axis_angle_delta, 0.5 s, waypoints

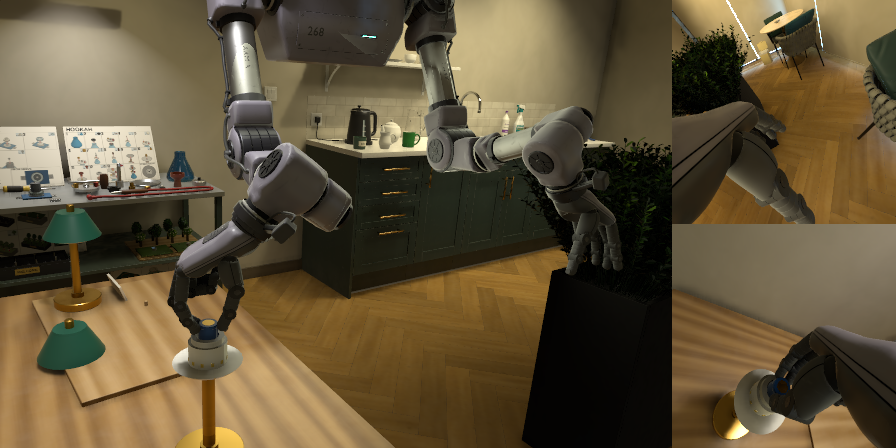R 462 -368 982, 0 0 -100, -29 -96 0, 20, tips 15 29 124, 22 63 125, 5 63 125, -11 40 64, -27 38 59. L 534 282 1016, 19 -4 -98, 8 -100 5, 96, tips 15 12 123, 26 -105 124, 5 -106 125, -16 -106 122, -40 -102 103. Base. Camera 1093 -501 1303, -86 43 -27, 43 90 5

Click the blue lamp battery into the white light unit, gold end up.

right position: 0.0 0.0 2.2; gripper: 0.5; thumb: 0.1 1.6 -0.4; index: -0.1 -0.9 -0.2; middle: 0.0 -0.8 -0.3; ring: 0.0 0.0 -0.6; little: 0.0 0.0 -0.4
left position: 0.0 0.0 0.1
base: 0.0 0.0 0.0
